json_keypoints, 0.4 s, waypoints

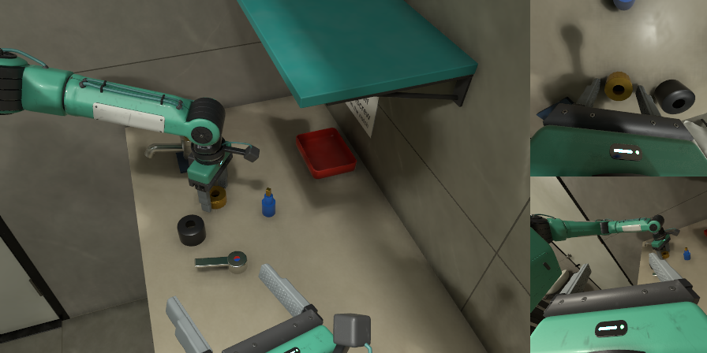R 427 -66 331, -5 100 -7, 94 2 -33, 110. L 597 329 23, 0 1 -100, -83 -56 0, 68. Base. Camera 330 -305 773, 37 59 -72, 84 -55 -1
{"right": {"points": [433.0, -185.6, 339.7, 365.8, -67.5, 352.7, 488.7, -64.5, 310.1]}, "left": {"points": [596.9, 327.9, 143.4, 560.0, 304.3, 23.3, 633.2, 353.2, 23.5]}, "base": [0.0, 0.0, 0.000]}

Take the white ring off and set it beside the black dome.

{"right": {"points": [433.3, -185.5, 339.3, 366.1, -67.5, 352.5, 488.9, -64.4, 310.0]}, "left": {"points": [599.6, 339.9, 201.4, 566.0, 322.2, 81.4, 632.5, 359.1, 81.4]}, "base": [0.0, 0.1, 0.000]}
